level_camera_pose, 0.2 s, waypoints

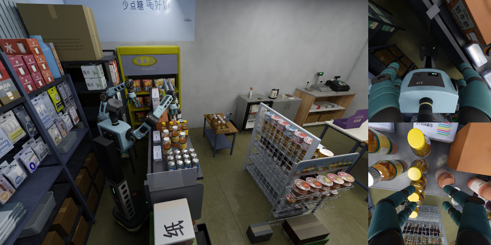R -101 685 1306, 4 100 2, -33 -1 94, 52, tips 18 -34 131, 19 34 131, -19 35 131, -19 -34 131. L -519 627 1438, 0 100 0, 87 0 -50, 112, tips 19 66 131, 19 -66 131, -19 -66 131, -19 66 131. Base. Camera 926, 0 50 86, 100 0 0
R475671577504600502467499594052t500500500i500500500m500500500r500500500 L370657610500600500587500450112t500500500i500500500m500500500r500500500 B500500500

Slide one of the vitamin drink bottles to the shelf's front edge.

R477672556504600501487499599052 L370657609500600500587500450112
